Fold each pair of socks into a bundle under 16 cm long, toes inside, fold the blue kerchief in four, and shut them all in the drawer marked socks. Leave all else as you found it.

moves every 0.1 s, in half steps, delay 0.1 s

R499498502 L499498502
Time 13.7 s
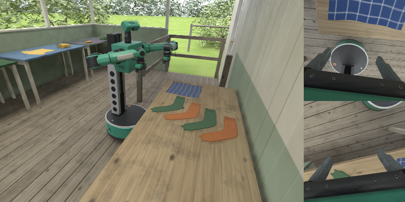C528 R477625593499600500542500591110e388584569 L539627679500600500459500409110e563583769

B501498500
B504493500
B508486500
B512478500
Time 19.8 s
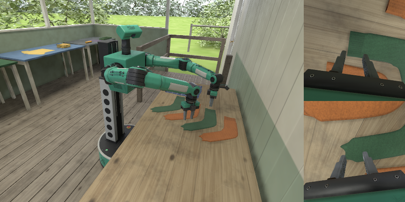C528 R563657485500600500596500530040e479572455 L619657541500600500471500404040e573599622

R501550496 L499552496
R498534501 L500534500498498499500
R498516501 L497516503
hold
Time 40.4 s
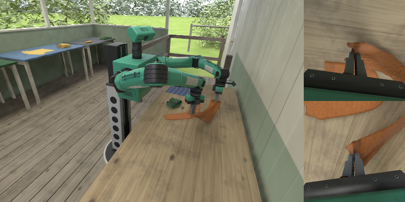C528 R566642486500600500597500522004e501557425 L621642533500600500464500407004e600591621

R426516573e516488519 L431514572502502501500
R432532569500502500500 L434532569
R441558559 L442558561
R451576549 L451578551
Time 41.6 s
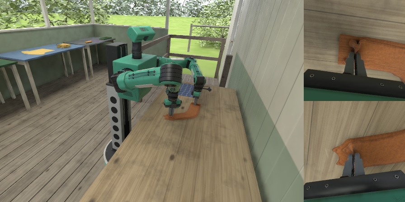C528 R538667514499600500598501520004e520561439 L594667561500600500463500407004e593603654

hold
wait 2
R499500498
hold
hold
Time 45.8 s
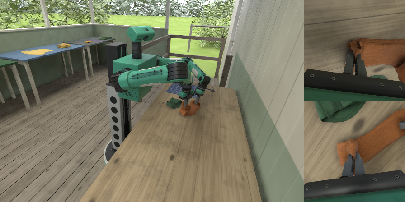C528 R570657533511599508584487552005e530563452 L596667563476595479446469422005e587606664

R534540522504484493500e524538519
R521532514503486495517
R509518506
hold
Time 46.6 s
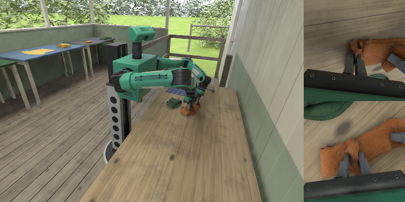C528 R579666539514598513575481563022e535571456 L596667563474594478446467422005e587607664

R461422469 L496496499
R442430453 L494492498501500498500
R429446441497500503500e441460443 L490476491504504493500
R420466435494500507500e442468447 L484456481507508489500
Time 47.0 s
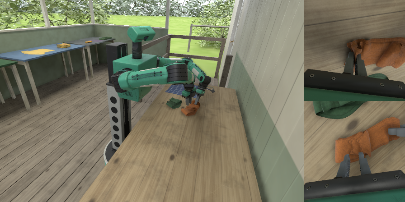C528 R571651533515598513575481563022e527562447 L596667563474594479446468422005e587607664

R415482431493500511500e442478447 L476444473509508488500
R414494429491500512500e445486450 L472444465512508487500
R414500429488500513500e447492452 L465450460512510485500
R417500432488500513500e446494454 L461458454512512485500
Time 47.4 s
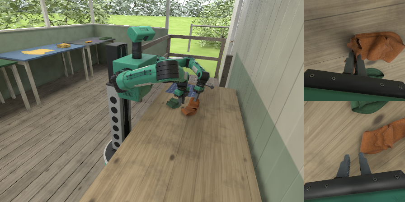C528 R554646518508599508576489564022e513556435 L592656557482597486439478424005e591601657

R427500441491500512500e450496462 L457472451512512485500
R440500453493500511500e458496470 L454486446513510483500
R464500472 L454504446513510483500
L458520449513512483500
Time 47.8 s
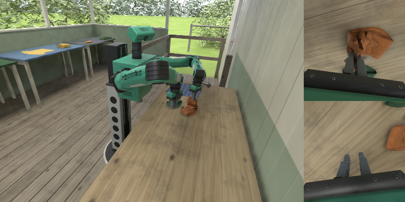C528 R538646505500600501577499564022e502554427 L583650546494600497431494427005e597595640

L464534457511512482500
L468544464510510484500e507504415
L476542475510508486500
L484534483507506489500
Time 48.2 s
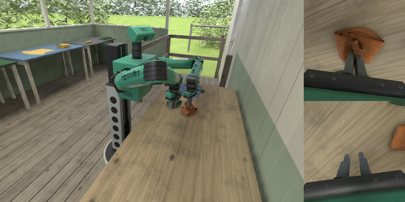C528 R537646504499600501577500564022e501554426 L575657536506600507426509433005e600595620

L491520494503504495500
L496506501501502498500
L498500501
hold
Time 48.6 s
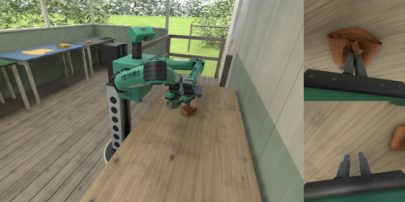C528 R537646504499600501577500564022e501554426 L573662534512599510425516436005e601597613

hold
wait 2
L499498502500500500519
hold
hold
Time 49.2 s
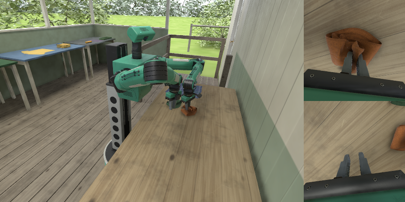C528 R537646504499600501577500564022e501554426 L573662534512599510425515436021e601597613

hold
L496490499
L493456496
R507498504498504499538 L497426497500504500536
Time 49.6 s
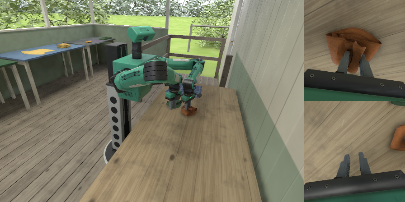C528 R537646504499600501577500564022e501554426 L572661534511599510425515436024e601596613

R535498509498518499500 L525426513499520502500
R564498517500534500500 L559444535501534504500
R587500524500546500500 L588470551500544506500
R597500524500552500500e554500546 L600490558498552508500e489500594
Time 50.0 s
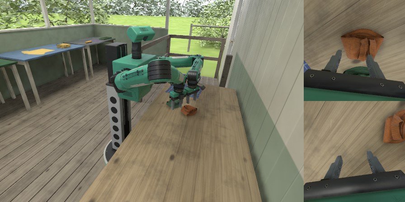C528 R547646506499600500587501549060e506554430 L581646538511599508414514451060e600589620

R597498524500552500500e553498550 L602498561498554508500
R597496524499552498500 L602498561500554506500
R597498524499552498500 L600498558501552504500
R598498522501552498500 L600498558498552506500
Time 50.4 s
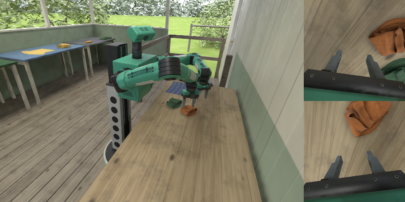C528 R569646511499600500599501511060e518554441 L604646551507600504401508489060e597590640

R598498522501554498500 L602498559498554506500
R598498522501552498500 L602498559500554506500
R594498521501550498500e545516564 L596498557501552504500e495500519
R588498520499548498500 L591498554501550504500e494496513
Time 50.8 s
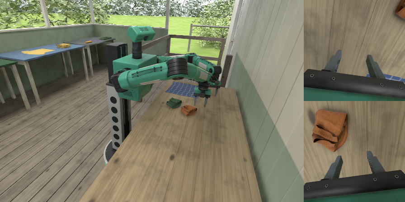C528 R591646516499600500596501471060e528557453 L627646565503600501404502529060e594593651

R574496518499540498500 L577496544499542504500
R558498514501532498500 L560496533499532504500
R530500504501518498500 L531496517500518500500
R506498500 L507496504
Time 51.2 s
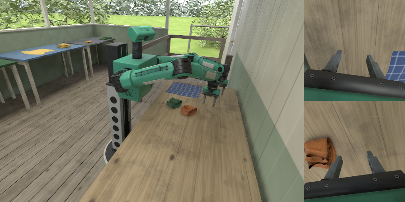C528 R607646520499600500584501445060e536561465 L643646574499600499416500554060e593592653

L496496499
hold
hold
hold
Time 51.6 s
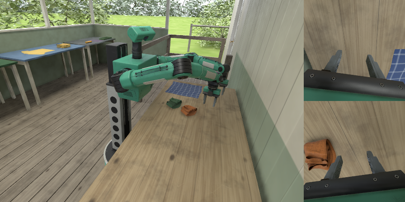C528 R607646520500600500583500445060e536561466 L643646574500600500417500555060e593592653

L497498497
hold
hold
hold
B498502501
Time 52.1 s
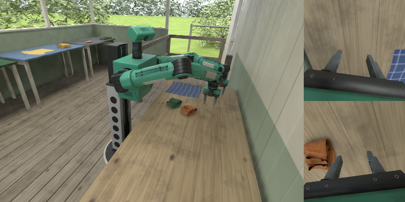C528 R607646520500600500584500445060e536561466 L643646574500600500416500555060e593592653

B491508504
B482516508
L494496507500500500500 B474523511
B467530514
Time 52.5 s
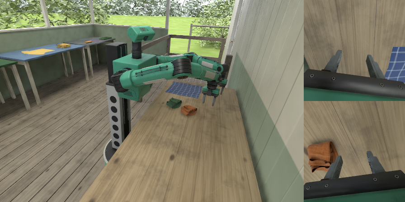C528 R606647526500600500584500446060e535561472 L641646580500600500416500554060e589592660

L498498501 B461535517
B457539519
B453541521
B452542522
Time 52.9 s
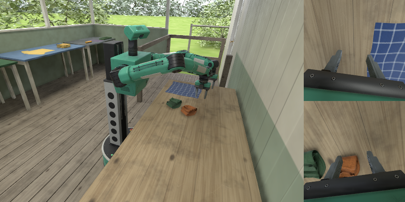C528 R598646555500600500587500450060e531561496 L630646610500600500413500550060e575592686

B453541521
B455540520
B458537519
B464532517
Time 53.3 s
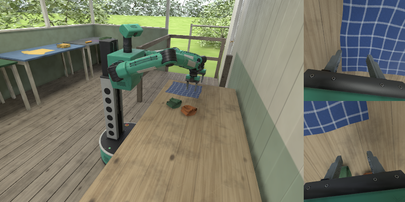C528 R586646589500600499590500456060e523561526 L615646647500600500410500544060e555592718

B471526513
B478520510
B487512506
hold
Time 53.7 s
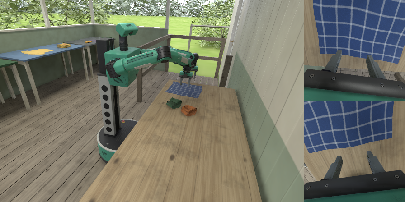C528 R577646611500600499592500460060e517561545 L604646670500600500408500540060e541592739

hold
hold
hold
hold
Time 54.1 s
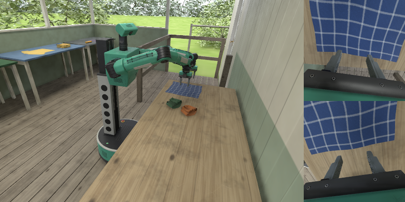C528 R577647612500600500592500460060e517561546 L603646671500600500408500540060e540593740

hold
hold
hold
hold
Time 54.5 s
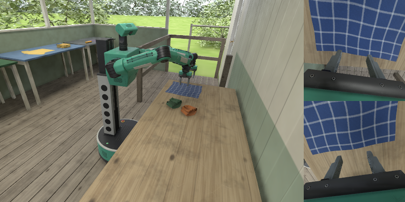C528 R577646613500600500592500460060e517561547 L603646672500600500408500540060e540592741

hold
R495522505 L495518509
R493548511 L493542517
R493566517 L492562523
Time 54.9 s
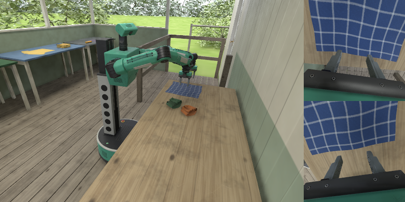C528 R576648613500600500592500460060e517562547 L603648672500600500408500540060e540593741

R495572517 L491568525500498500500
R495568511 L492562521
R494556507502498499500 L494552513
R495544503 L495542505e501514498
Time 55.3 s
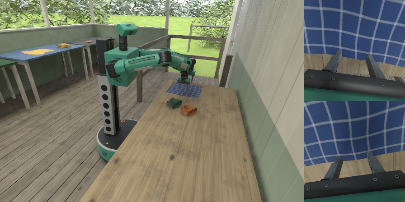C528 R576663616500600499592500460060e521570550 L601662678500600500408500539060e537599745

R496532499500500500500 L498530499e503506495
R498514499e504512509 L498516499
hold
R498502499
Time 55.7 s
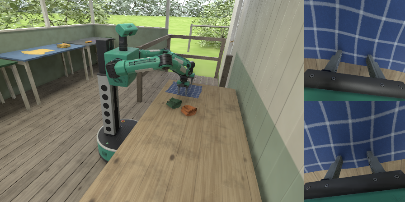C528 R575671617500600500592500461060e522574552 L601669678500600500408500539060e537601745

hold
R499502498500500500490 L498502499500500500490
R498502499500500500490 L498502499500500500490
R498502499500500500490 L498504501499500502490
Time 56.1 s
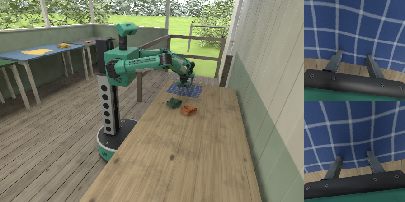C528 R575671617500600500592500461059e522574552 L601669678501600500408501539050e537601745

R498504499500500500490 L498504501499500502490
R498504499500500500490 L498504501502500501490
R498504499500500500490 L498504499502500501490
R498504499500500500490 L498504499500500500490
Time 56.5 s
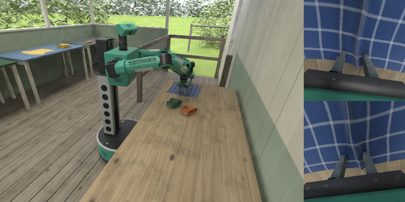C528 R575671617500600500592500461039e522574552 L601669678501600500408501539033e537601745

R498504499500500500490 L498504499499500502490
R498504499502500501490 L498504499499500502490
R499504498502500501490 L498504499500500500490
R497504497500500500490 L496504499502500501493
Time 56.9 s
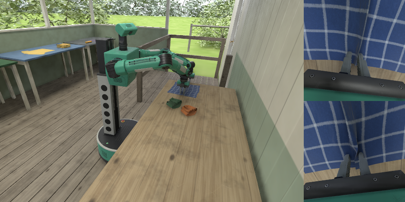C528 R576671617500600500592500461020e522574552 L602669678500600500408500539014e537601745

R496504499500500500494 L496504501502500501494
R496504499500500500495 L498506501
R496504499500500500495
hold
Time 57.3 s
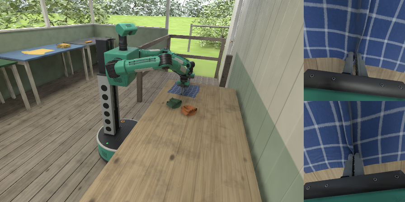C528 R576671617501600500592500461002e522574552 L601669678501600500408501539007e537601745

R497490497 L498494501
R497464497 L498470501
R497432497 L499440502
R497408497 L501416498500500500495
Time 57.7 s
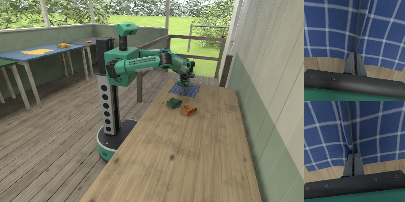C528 R576668617500600500592500461002e521573551 L601666679500600500408500539003e537600745

R502400494 L503404495
R511400491e485458500 L512402493
R520406487 L522408489
R529414485 L531418486
